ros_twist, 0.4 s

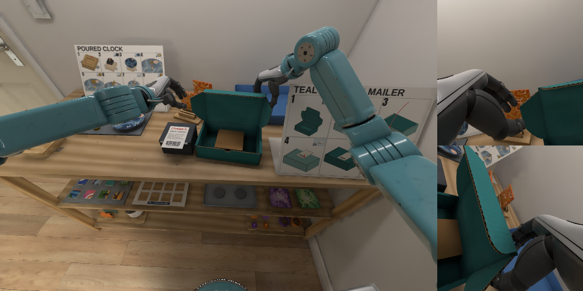R 649 -243 184, 6 -5 -100, 94 35 4, 54, tips 15 12 124, 21 81 125, 4 81 125. L 655 38 207, 38 -54 -75, -91 -5 -42, 24, tips 15 -27 124, 22 -66 125, 4 -66 125. Base. Camera 179 -12 484, 68 -10 -73, -14 -99 0

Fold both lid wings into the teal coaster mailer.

right_twist: {linear: {x: 0.000, y: 0.000, z: 0.000}, angular: {x: 0.00, y: 0.00, z: 0.00}}
right_gripper: {position: 0.054}
right_thumb: {thumb_x: 0.002, thumb_y: -0.001, thumb_z: 0.000}
right_index: {index_x: 0.000, index_y: 0.000, index_z: 0.000}
right_middle: {middle_x: 0.000, middle_y: 0.000, middle_z: 0.000}
left_twist: {linear: {x: 0.089, y: 0.018, z: -0.073}, angular: {x: -0.04, y: 0.65, z: 0.16}}
left_gripper: {position: 0.024}
left_thumb: {thumb_x: 0.000, thumb_y: 0.000, thumb_z: 0.000}
left_index: {index_x: 0.000, index_y: 0.000, index_z: 0.000}
left_middle: {middle_x: 0.000, middle_y: 0.000, middle_z: 0.000}
cmd_vel: {linear: {x: 0.000, y: 0.000}, angular: {z: 0.000}}
